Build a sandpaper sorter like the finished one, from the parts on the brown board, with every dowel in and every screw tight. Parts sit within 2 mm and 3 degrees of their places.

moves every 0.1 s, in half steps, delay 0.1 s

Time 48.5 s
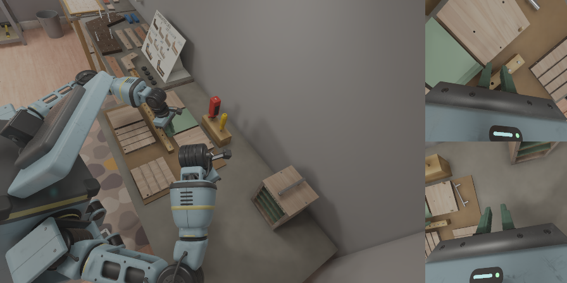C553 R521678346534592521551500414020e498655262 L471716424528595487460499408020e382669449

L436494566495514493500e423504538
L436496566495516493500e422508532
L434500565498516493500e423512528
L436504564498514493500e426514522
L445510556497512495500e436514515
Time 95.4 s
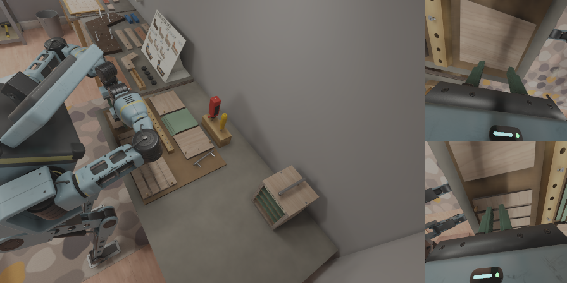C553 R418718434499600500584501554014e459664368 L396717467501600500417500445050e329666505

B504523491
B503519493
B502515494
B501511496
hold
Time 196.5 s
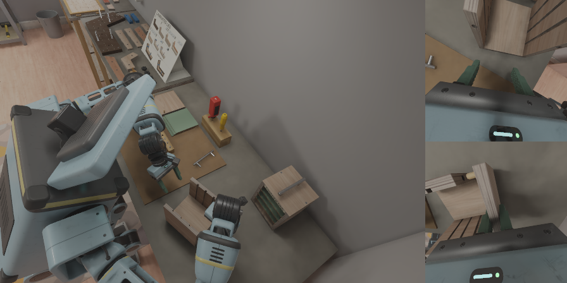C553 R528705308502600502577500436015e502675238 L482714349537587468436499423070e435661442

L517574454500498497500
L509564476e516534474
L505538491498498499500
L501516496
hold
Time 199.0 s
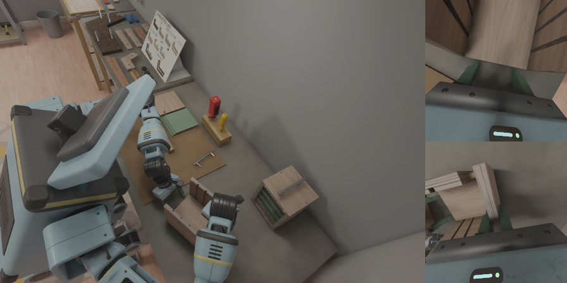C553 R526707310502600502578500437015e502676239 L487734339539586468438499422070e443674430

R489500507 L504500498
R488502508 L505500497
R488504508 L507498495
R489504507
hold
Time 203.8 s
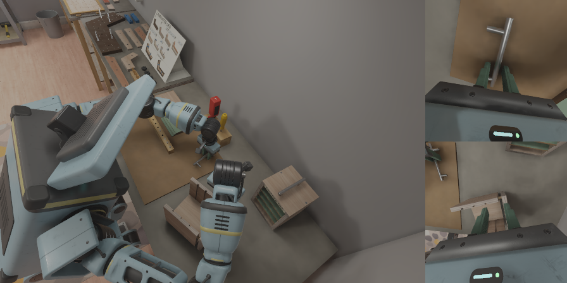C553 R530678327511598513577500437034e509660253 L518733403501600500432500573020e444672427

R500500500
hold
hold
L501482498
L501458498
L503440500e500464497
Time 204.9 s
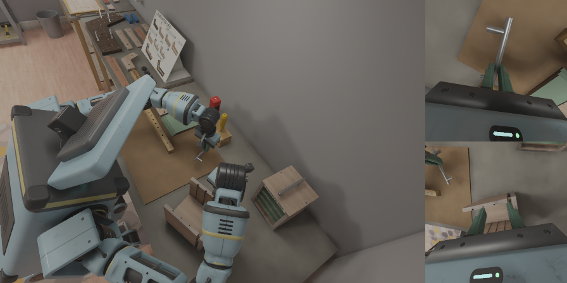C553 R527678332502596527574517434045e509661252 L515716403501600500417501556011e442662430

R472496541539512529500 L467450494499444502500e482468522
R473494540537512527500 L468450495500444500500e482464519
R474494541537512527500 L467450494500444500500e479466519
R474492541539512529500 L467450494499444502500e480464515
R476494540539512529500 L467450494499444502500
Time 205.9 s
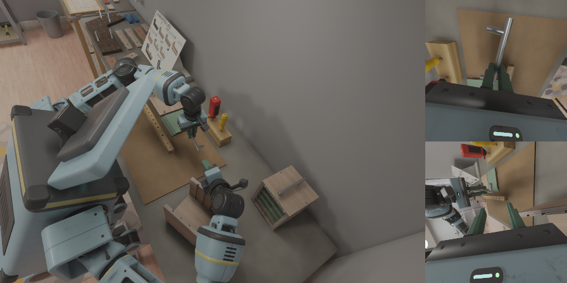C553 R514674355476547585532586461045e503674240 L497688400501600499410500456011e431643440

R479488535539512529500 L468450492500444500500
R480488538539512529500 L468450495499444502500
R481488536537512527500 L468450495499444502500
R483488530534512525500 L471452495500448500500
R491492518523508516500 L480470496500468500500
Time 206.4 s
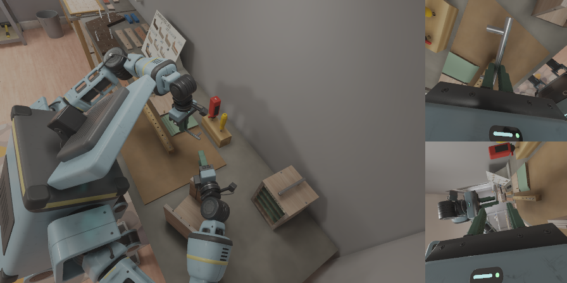C553 R508671364479508597505600492045e501681237 L488675398501600500444500417011e424633441

Le493488499
L500500500
hold
B499500499
B497503490
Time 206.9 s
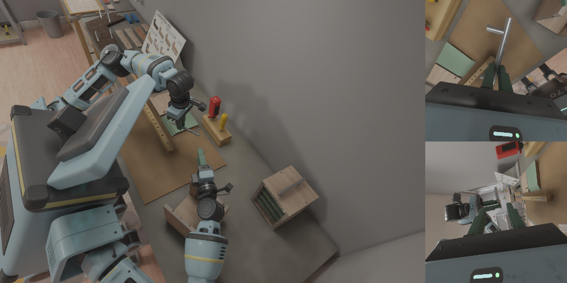C553 R507671366481501598500600499045e501684238 L486673398500600500452500412011e422630441

B492509474
B487516457
B483521444
B481523437
B481522438
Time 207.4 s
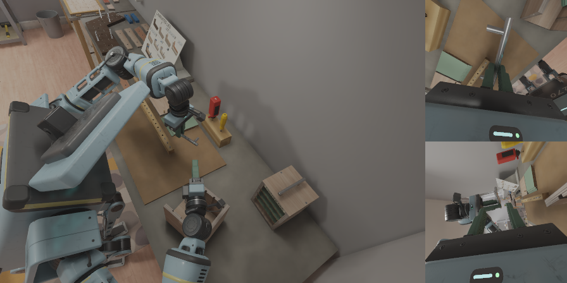C553 R501671348498501600500600499045e473684224 L485672383500600500438500421011e430630436

B484519445
B488515457
B493509474
hold
hold
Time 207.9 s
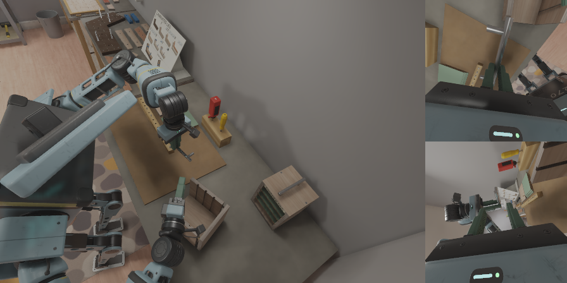C553 R494670336511501599500600499045e449684215 L483672372501600500428500431011e435630432

hold
hold
hold
hold
hold
hold
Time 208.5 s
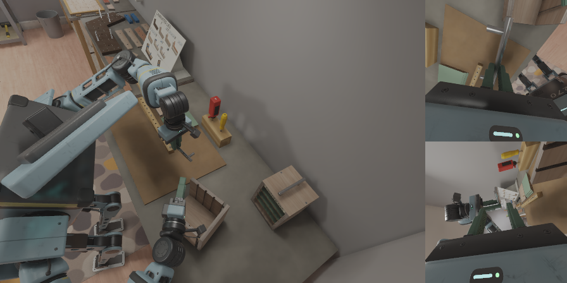C553 R495671336511501599500600499045e450684215 L484673372500600499428500430011e435630432

R499500504
R500500523500502500500e517510517
R503500541e531508528
R505500551e539502534 L500500503
R505500548e536492529
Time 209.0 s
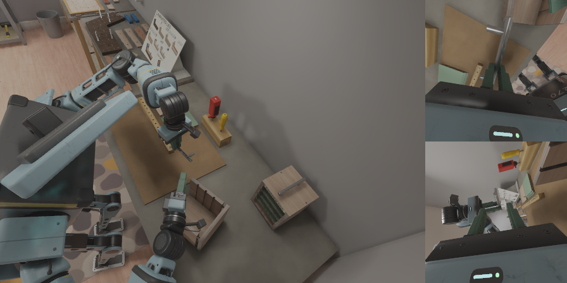C553 R495671343512501599500600499045e456686220 L484673372500600500428500430011e435630432

R502500530e522492518
Re506498505
hold
hold
hold
R503502528500498500500
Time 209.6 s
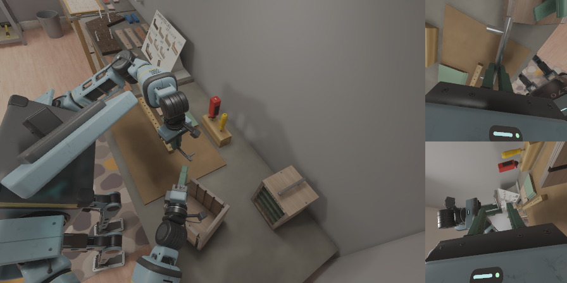C553 R495671347512501599500600499045e459685223 L484673373500600499428500430011e435630432

R506504556497496500500
R506504559e542480544
R505502548e532476536
R503502541e528478535
R501502540e525480530
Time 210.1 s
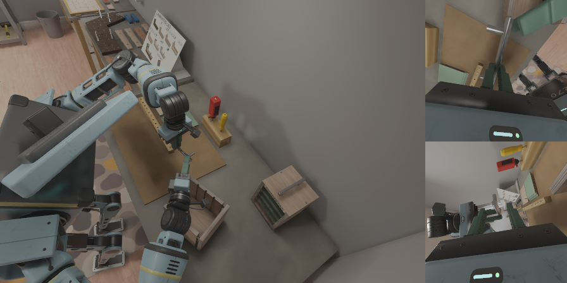C553 R497671358510502599500600498045e467682231 L484673373500600499428500430011e435630432

R501500524e515486520
R501500508e505494507
Re500498500
R501500498500498500460
R501500498500498500460
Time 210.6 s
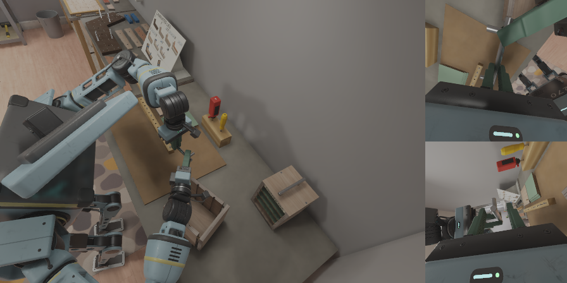C553 R497671364510502599500600498045e470679235 L483672373500600499428500430011e435630432

R500502500500500500460
hold
hold
hold
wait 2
L500498500500500500523
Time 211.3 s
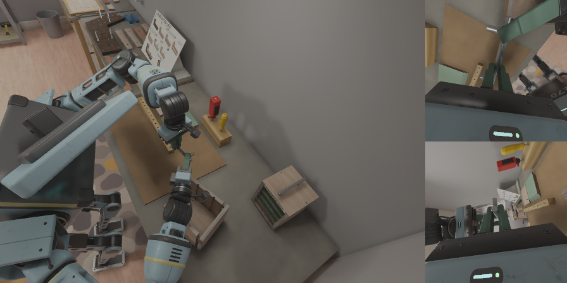C553 R497671364510502600500600498011e470680236 L483673373500600500428500430011e435630432

hold
hold
hold
R500498500 L500490500
L500468500
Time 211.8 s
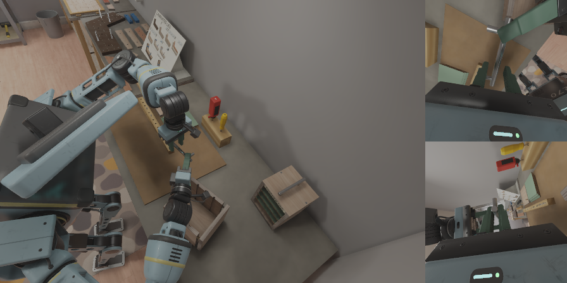C553 R497672364510502600500600498011e470680236 L484672373500600500428500430034e435630432

L500452500
L500448500
L509464518500490497532
L526492554499472492500e483494527
L539512583499460489500e479502548
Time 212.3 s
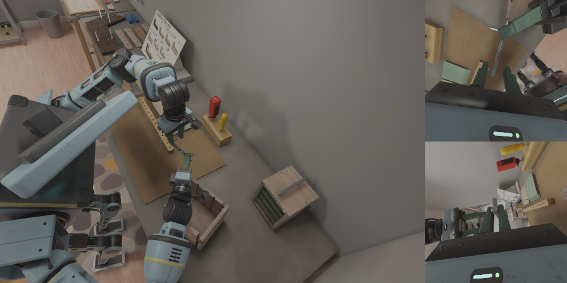C553 R497672364510502600500600498011e470680236 L484662374501600500430500428036e434627430

L544516592497456487500e480508550
L544516589497454487500
L542516588497454487500
L542514588500456487500
L544514589500456487500
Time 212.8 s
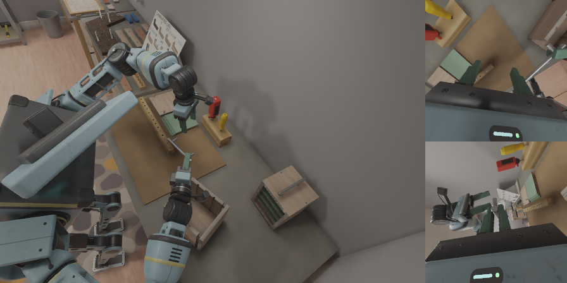C553 R497672364510502600500600498011e470680236 L496666397512599500465504407066e429629443

L542516588499456489500e487508526
L542516588497456487500
L541514590499456486500
L541516590500456487500
L542514591500456487500
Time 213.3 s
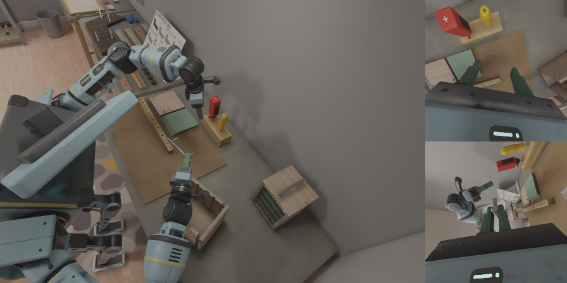C553 R497672364510502600500600498011e470680236 L507670421523597506506504400066e426632450

L541514590499456489500e505512504
L537518584499458489500e507512501
L533522573499462489500e507514501
L526520554500472490500
L515512530499484494500
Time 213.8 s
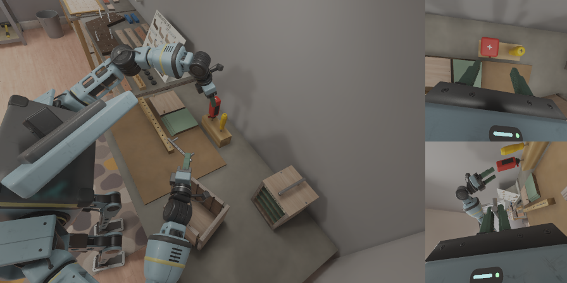C553 R497672364510502600500600498011e470680236 L518675444528595515545500411066e428637451

L506504512500492497500
L502500504
hold
hold
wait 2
L508516506500502500500
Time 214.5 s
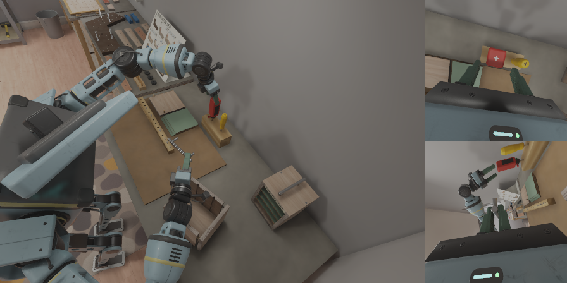C553 R497672364510502600500600498011e470680236 L520676449530594517552499415066e428638451

L513534513
L516546515502502501500
L514544514
L514544509
L514544509
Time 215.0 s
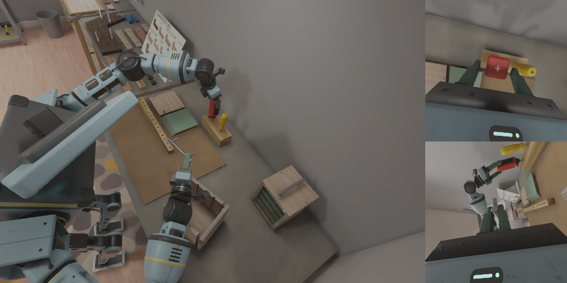C553 R497672364510502600500600498011e470680236 L524686452530594517551500414066e431643452

L514546509
L512540507
L509524505
hold
L500500500
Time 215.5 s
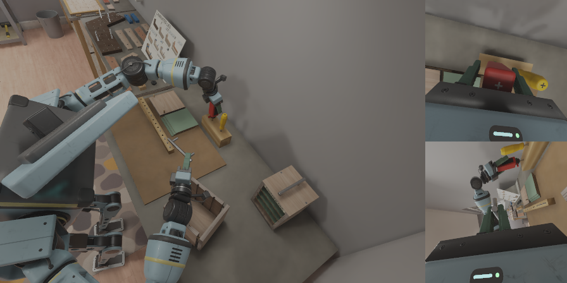C553 R497672364510502600500600498011e470680236 L527695454530594517551500414066e433649451

L498500499500500500460
L500500500500500500460
L500500500500500500460
L500500500500500500460
L498500499500500500490
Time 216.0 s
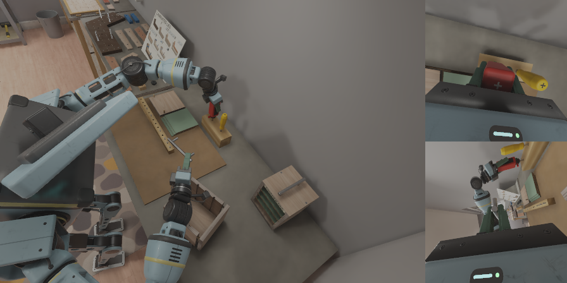C553 R497672364510502600500600498011e470680236 L527695454530594517551500414042e433649451

L500500500500500500490
L500500500500500500490
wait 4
L500476500e498486493
L500454500e499474486
L498438499
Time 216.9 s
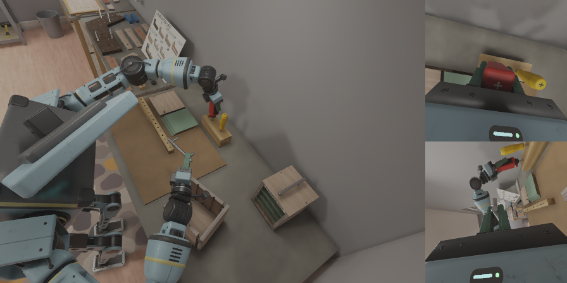C553 R497672364510502600500600498011e470680235 L527692454530594517551499414042e433648451

L498438499
L498442499
L498444493500502500500
L483462463500516500500
L468480428500530500500
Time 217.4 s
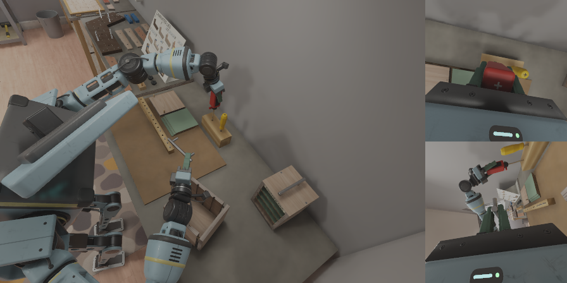C553 R497672364510502600500600498011e470680236 L526677452530594517549500413042e434642446

L460488413501536498500e462476534
L458492412498536499500e466478526
L458496409499538502500
L459496410500538500500
L459498410500538500500
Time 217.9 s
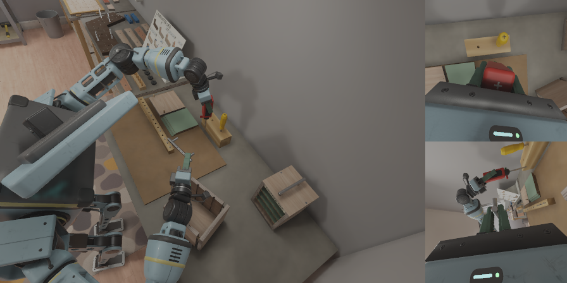C553 R497672364510502600500600498011e470680236 L514675427535594505514500401042e425636454

L458498409499538502500e495506509
L459498410499536502500e501510506
L458498412500536500500e503504500
L458498412500538500500e504498495
L456498411500538500500e506494489
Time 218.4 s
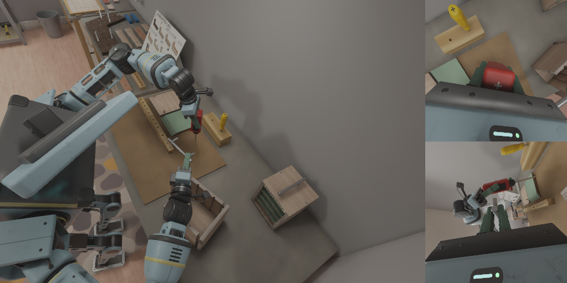C553 R497672364510502600500600498011e470680236 L503675402534594493479500402042e425637455

L458498412500536500500e510494485
L461498417500534500500e511496483
L475498449500522500500e509498489
L491498482e504500495
L500498500
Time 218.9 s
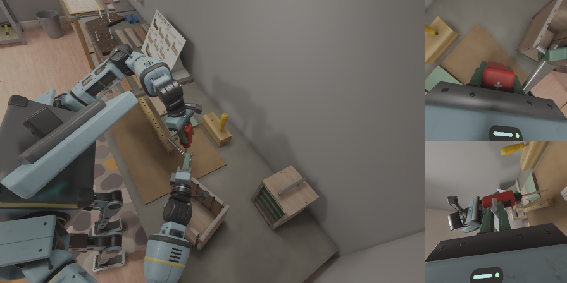C553 R497672364510502600500600498011e470680236 L495675386532594485456501410042e427636452

hold
B500499501
B499497510
B496492526
B493486543
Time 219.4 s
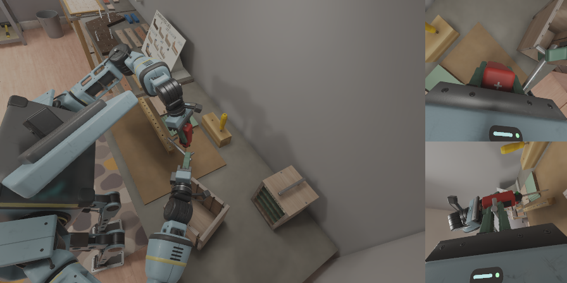C553 R497672366508502600500600498011e471680236 L494675388532594486459501409042e426636452

B491482556
B491480562
B491480561
B492482554
B494487541
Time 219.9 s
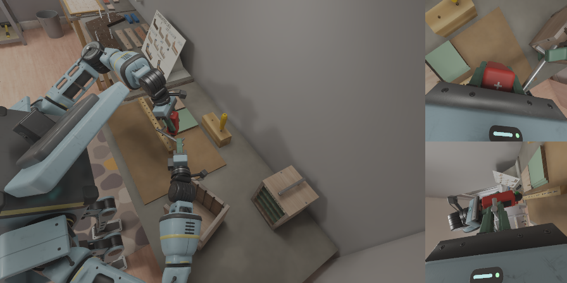C553 R486672382486502599500600498011e488680249 L479675403534594493479501402042e400636452

B497493523
hold
hold
hold
hold
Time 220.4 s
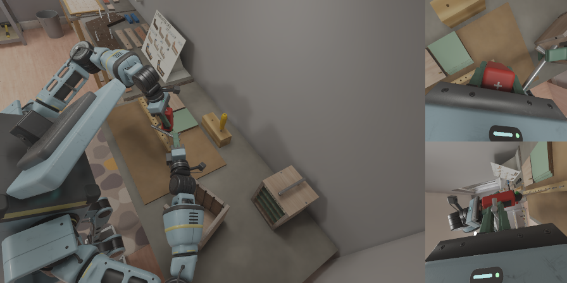C553 R483672386480502598501600498011e494680255 L474675407535594495485501401042e390636450

hold
R509484466 L497516500
R519470433 L497532500
R521464417 L497526500
R519464420
R519462423
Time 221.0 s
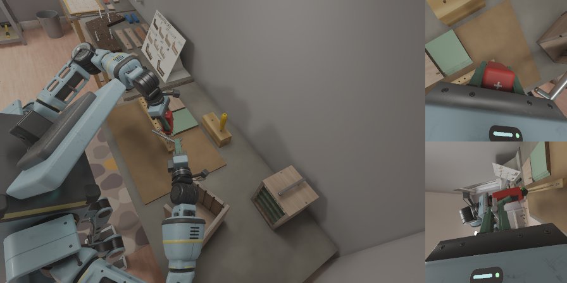C553 R486667374481502598501600498011e490682245 L474680407535594495485501401042e390638451

R522464422e467490442
R521466427
R517468434
R510480456500500500500
R505490478
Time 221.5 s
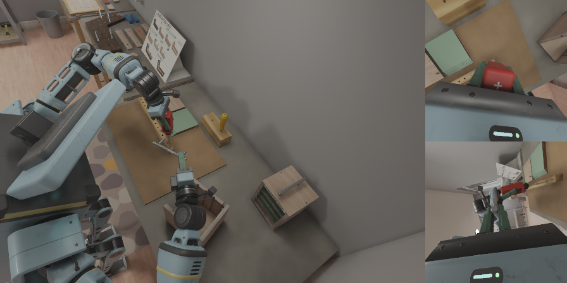C553 R491657354480502598501600498011e481680230 L474680407535594495485501401042e390638451

R502496494
hold
hold
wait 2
L500502500
L502506501
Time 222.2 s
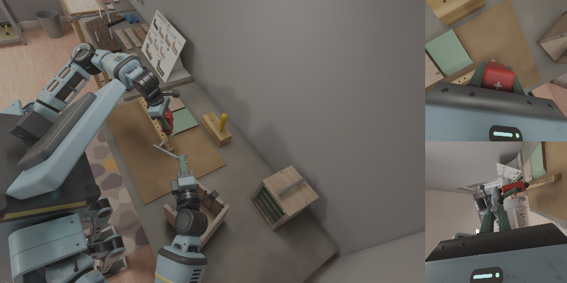C553 R492656351481502598501600498011e480680228 L474680407535594495485501401042e390638451

L502508501499500502500
L502508501
L500508500
L500508500
L500508500
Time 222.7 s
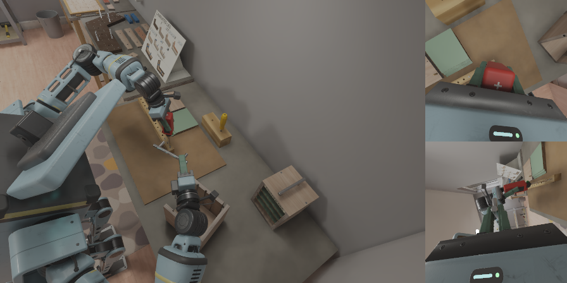C553 R492656351481502598501600498011e480680228 L474683407534594495485500401042e391640452

L500508500
L499506502
L500506503
L500506503
L497506500
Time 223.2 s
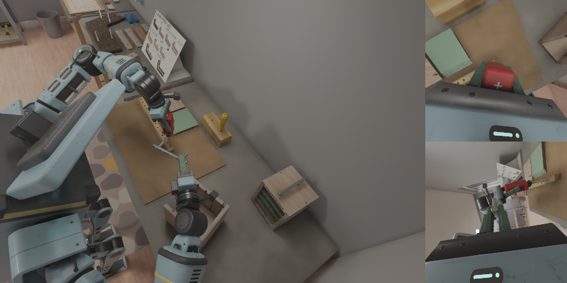C553 R492656351481502598501600498011e480680228 L475684408535594495485500401042e390641452

L496506499
L497506497
L498502496
L501502496
hold
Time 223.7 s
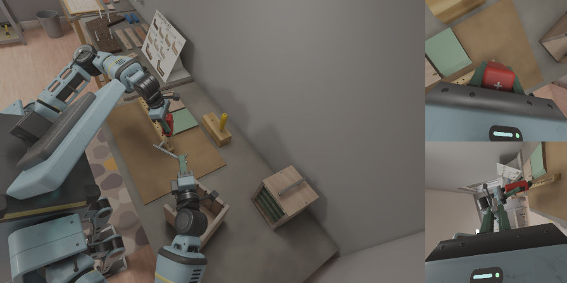C553 R492656351481502598501600498011e480680228 L474684407535594495485500401042e390641452

L504502498
hold
L503502503
L500504503
L497504503
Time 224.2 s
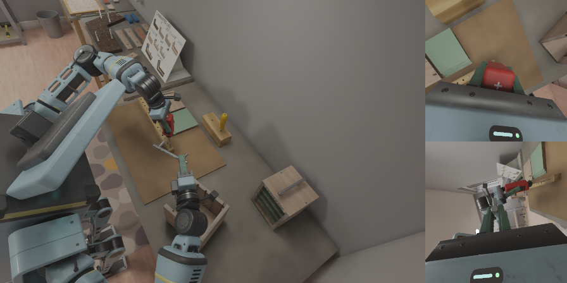C553 R492656351481502598501600498011e480680228 L475684407534594495485500401042e391641452

L497496500e497490497
L498486499
L501476498500500500500
L500472500
L499472502
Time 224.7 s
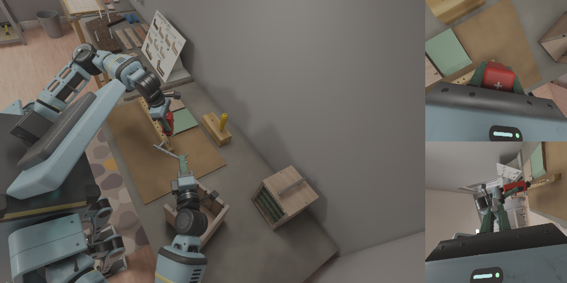C553 R492656351481502598501600498011e480680228 L474681407534594495485500401042e391638451

L499474502
L500484500
hold
hold
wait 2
R502502481503492487500 L501494483505522494500
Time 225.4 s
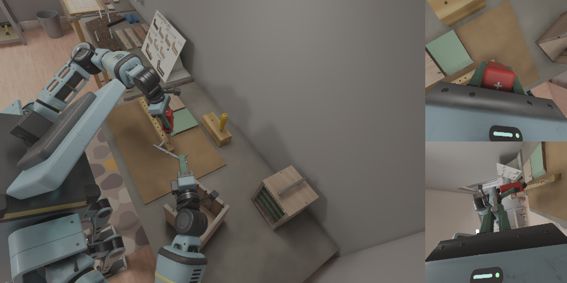C553 R492656351481502598501600498011e480680228 L474678407534594495485500401042e390637451

R505504463506484477500e491522492 L504490467511542486500
R505504455507480472500e493530497 L504488460514550483500
R504504457507478469500e496528499 L504488460514550483500
R504504457507478469500e499526504 L506488461515550481500
R504506457508480471500e499528507 L506490461517550483500
